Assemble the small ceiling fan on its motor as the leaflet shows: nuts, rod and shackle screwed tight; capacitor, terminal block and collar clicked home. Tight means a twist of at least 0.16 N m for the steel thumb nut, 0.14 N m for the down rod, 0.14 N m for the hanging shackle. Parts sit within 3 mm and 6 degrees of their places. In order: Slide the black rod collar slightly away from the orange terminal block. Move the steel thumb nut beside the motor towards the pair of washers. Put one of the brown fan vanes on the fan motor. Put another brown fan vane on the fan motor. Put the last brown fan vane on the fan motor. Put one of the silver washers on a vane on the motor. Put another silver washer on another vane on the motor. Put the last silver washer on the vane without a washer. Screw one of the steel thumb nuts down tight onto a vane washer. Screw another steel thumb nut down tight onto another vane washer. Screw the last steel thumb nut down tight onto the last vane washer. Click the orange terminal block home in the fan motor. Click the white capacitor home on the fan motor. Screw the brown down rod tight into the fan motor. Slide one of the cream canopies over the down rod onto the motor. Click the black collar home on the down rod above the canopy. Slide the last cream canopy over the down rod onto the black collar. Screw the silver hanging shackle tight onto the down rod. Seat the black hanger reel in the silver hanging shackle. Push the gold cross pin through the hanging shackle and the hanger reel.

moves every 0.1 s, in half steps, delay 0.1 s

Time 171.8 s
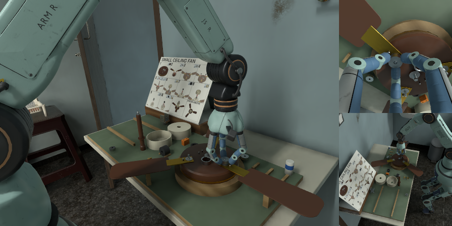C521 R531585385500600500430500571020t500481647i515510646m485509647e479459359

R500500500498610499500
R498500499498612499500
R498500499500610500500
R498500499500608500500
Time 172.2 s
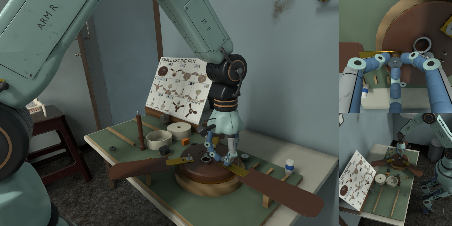C521 R531585385500600500515500599020t500481647i515510646m485509647e479459359

R498500499500610500500
R498500499500612500500
R498500499500610500500i490492495m511492494
R498500499500610500500
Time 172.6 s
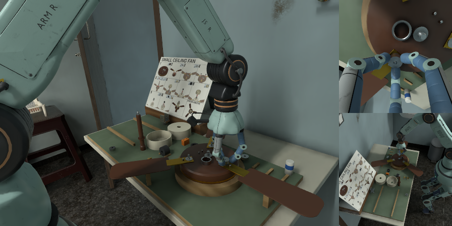C521 R531585385500600500576500564020t500481647i515510647m485509647e479459359

R498500499500610500500
R497500500499608502500
R499500502499610502500i489493494m509490494
R499500502498610499500
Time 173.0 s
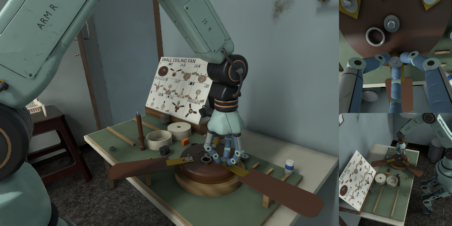C521 R531585385500600500599500488020t500481647i516509647m486510647e479459359

R499500502498610499500
R499500502500610500500
R499500502500610500500
R499500502500610500500
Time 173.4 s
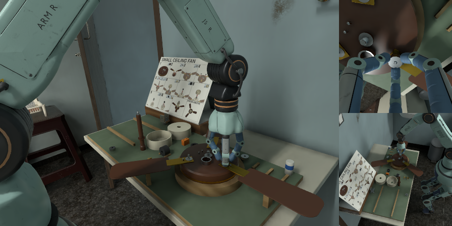C521 R531585385500600500559500419020t500481647i515509646m485509647e479459359

R499500502498610499500
R499500502498610499500
R499500502500608500500
R500500500500610500500
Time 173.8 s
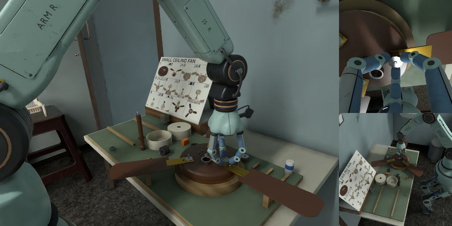C521 R531585385500600500481500402020t500481647i516508646m486509647e479459359

R500500500498612499500i488495495m509490495
R499500502498602499500
R502500501500564500500
hold
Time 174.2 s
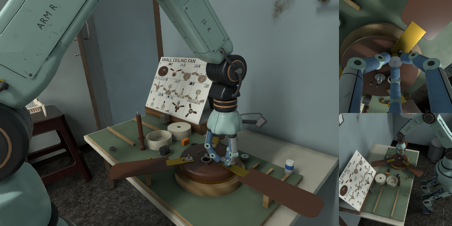C521 R531585385500600500422500437020t500481647i515510646m485508647e479459359

R500500500500504500500t500508496i491494495m508493495
Rt500507497i494494497m507494496
hold
R502500501500498500500t500505498i495496497m505495497
